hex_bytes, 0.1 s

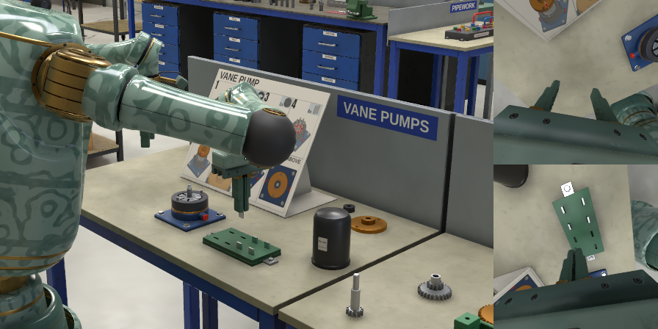R -11 577 1479, 0 100 0, -82 0 -58, 2. L -236 528 1792, 0 100 0, -4 0 -100, 60. Base. Camera 659, 0 31 95, 100 0 0

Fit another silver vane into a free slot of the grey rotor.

70B8197878017FD8D6FF0800800800800800800751800800800
